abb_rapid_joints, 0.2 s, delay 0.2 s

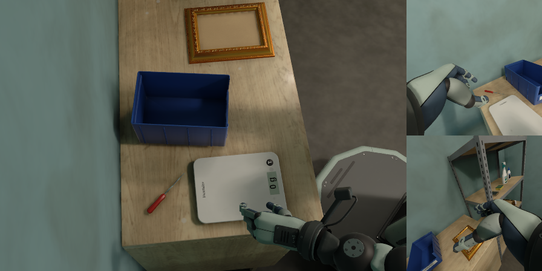R joints 143 53 80 135 54 16 46, 455 -66 415, 35 84 -42, 93 -38 2, 81, tips 13 -10 103, 18 89 104, 3 90 105, -11 90 102. L joints 116 132 108 121 68 -4 -48, 301 543 270, 58 -29 -77, -68 -68 -26, 26, tips 13 -12 105, 13 -65 105, 5 -36 63, -9 -34 56. Torso joints 737. Camera 239 761 1059, 27 -31 -91, -77 -64 -1
T_ROB_R: MoveAbsJ [143.0,53.5,80.4,135.3,53.5,16.4,45.5], vmax, fine, tool0;
T_ROB_R: g_MoveTo 80.6;
T_ROB_R: Set_thumb [12.5,-10.3,103.3];
T_ROB_R: Set_index [17.8,89.0,104.3];
T_ROB_R: Set_middle [3.3,89.6,105.3];
T_ROB_R: Set_ring [-10.6,89.9,102.2];
T_ROB_L: MoveAbsJ [116.0,131.7,107.7,120.6,67.7,-3.9,-47.6], vmax, fine, tool0;
T_ROB_L: g_MoveTo 25.5;
T_ROB_L: Set_thumb [12.8,-12.3,104.5];
T_ROB_L: Set_index [13.1,-64.6,105.2];
T_ROB_L: Set_middle [5.1,-36.4,62.7];
T_ROB_L: Set_ring [-8.6,-34.0,55.9];
Set_torso [737.3];

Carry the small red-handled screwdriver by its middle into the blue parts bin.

T_ROB_R: MoveAbsJ [142.9,53.5,80.3,135.3,53.5,16.5,45.5], vmax, fine, tool0;
T_ROB_L: MoveAbsJ [114.7,122.6,96.5,114.8,63.4,4.7,-63.7], vmax, fine, tool0;
T_ROB_L: g_MoveTo 17.2;
T_ROB_L: Set_thumb [12.9,-14.7,104.5];
T_ROB_L: Set_index [13.1,-62.7,105.2];
T_ROB_L: Set_middle [5.1,-36.3,61.7];
T_ROB_L: Set_ring [-8.6,-34.0,54.9];
